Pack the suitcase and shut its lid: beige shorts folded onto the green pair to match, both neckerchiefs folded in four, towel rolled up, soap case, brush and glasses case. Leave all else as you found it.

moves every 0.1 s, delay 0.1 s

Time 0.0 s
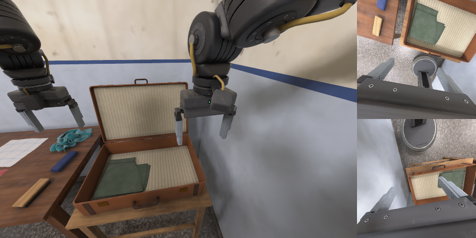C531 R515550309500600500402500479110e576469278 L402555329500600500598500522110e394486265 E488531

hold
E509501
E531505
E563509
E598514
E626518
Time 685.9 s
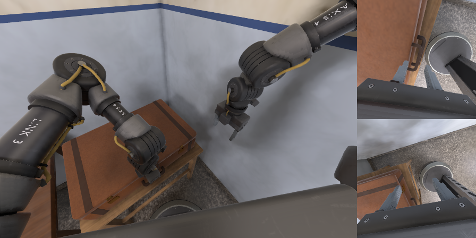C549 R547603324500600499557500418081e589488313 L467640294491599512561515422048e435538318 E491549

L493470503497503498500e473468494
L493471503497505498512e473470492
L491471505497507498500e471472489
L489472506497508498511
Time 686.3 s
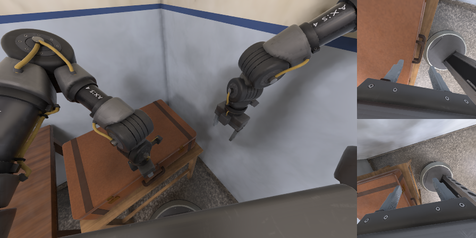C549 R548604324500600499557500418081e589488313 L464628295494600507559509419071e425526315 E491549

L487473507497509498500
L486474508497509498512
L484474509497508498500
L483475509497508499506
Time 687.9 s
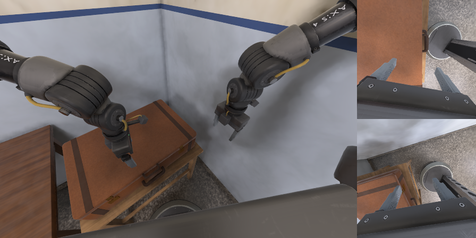C549 R548604324500600499557500418081e589488313 L453607301500600500539500408100e398510302 E491549

hold
hold
hold
hold
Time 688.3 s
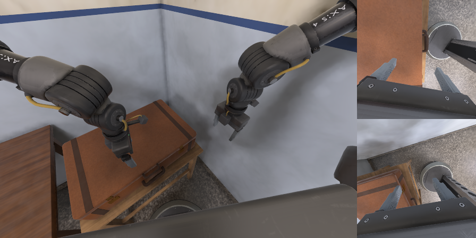C549 R548604324500600499557500418081e589488313 L453607301500600500539500408100e398510302 E491549

done
